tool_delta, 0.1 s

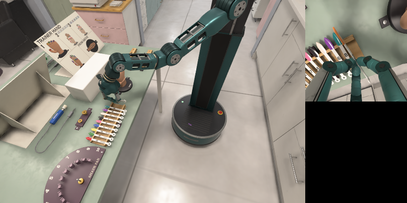R -247 630 513, 0 100 0, 96 0 28, 0, tips 0 -7 152, 9 5 153, -6 3 152. Base. Camera 1556, -6 79 61, 100 7 0

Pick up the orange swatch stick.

R498506489501499501500t500512493i483490489m514492490
